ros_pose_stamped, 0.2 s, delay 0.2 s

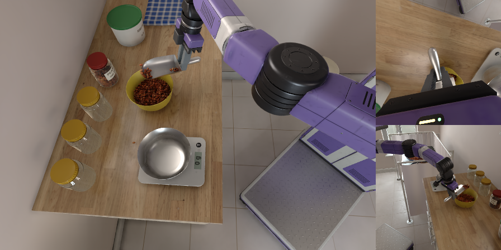R 387 -722 131, 26 -9 -96, 31 95 0, 17. Camera 691 -299 710, -25 -35 -90, -75 66 -5
pose: {position: {x: 0.3873, y: -0.7220, z: 0.1306}, orientation: {x: 0.157, y: 0.978, z: -0.022, w: 0.136}}
gripper: {position: 0.0167}

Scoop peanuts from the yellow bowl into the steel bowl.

pose: {position: {x: 0.3865, y: -0.7234, z: 0.1308}, orientation: {x: 0.157, y: 0.978, z: -0.024, w: 0.136}}
gripper: {position: 0.0004}
